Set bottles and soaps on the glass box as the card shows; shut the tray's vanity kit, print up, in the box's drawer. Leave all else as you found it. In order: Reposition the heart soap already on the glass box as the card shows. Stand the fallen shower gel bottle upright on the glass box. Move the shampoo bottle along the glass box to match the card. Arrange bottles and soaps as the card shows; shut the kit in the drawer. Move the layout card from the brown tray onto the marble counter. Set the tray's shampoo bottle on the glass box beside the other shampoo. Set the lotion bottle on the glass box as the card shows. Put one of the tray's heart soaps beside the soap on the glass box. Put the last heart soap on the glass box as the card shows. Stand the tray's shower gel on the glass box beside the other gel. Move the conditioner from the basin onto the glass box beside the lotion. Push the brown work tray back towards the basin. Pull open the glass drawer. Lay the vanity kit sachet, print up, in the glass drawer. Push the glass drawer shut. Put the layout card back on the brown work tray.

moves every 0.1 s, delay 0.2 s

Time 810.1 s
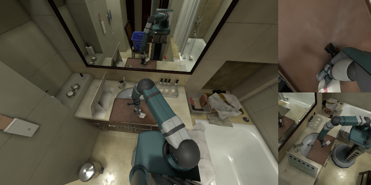C555 R496735341520557421497581558000t512572613i520546619m505540619e508603331 E508555

R512511501
R513512501490498497500
R513511502
R513511502
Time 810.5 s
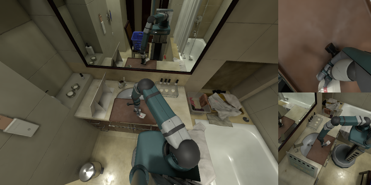C555 R496736340521557420497582557000t512573612i520546619m505540619e508604330 E508555

R514511502491498498500
R514511501
R514511501490498497500
R514511500
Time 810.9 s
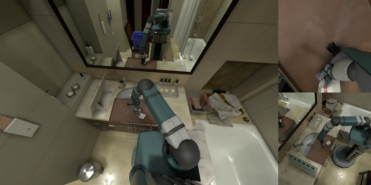C555 R496736340521556420497582557000t512573612i520546620m505541619e507604330 E508555

R514512499
R514512499490498497500t507508495m500504500
R515511500
R515511501490498497500
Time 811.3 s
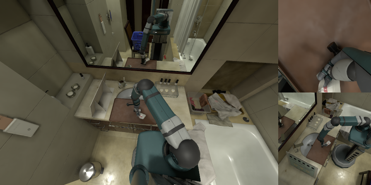C555 R496736339521556420497583556000t512573612i520546620m505541620e507604330 E508555

R515511501
R515511501489499497500
R515511500
R515512499
